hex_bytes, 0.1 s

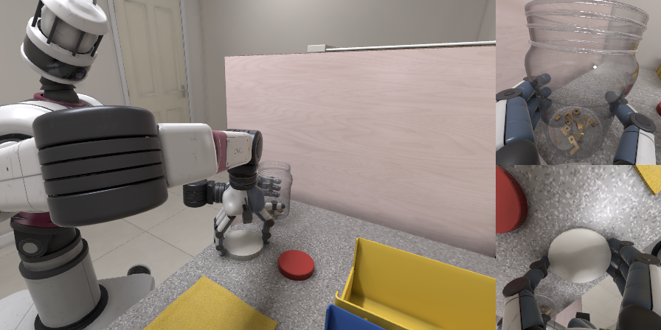R -13 386 511, 0 100 0, -98 0 -18, 91, tips 0 -53 146, 23 52 148, 0 56 147, -23 50 147. L 80 347 660, 100 7 -1, -1 0 -100, 85, tips 0 52 145, 23 -50 146, 0 -50 146, -23 -51 146. Camera 404, 0 35 93, 100 1 0

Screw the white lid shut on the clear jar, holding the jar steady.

7FF8057E380080080064780080080080080080080080080080080080080080080080080080071F800800800800800800800800800800800800
